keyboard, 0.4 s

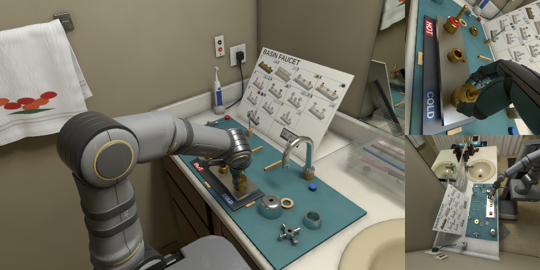R 39 557 621, -1 100 -1, 25 1 97, 33, tips 12 18 104, 21 62 105, 4 64 105. Base. Camera 630, -6 54 84, 99 11 0

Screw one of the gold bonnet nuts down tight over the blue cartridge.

> r1 e15 x15
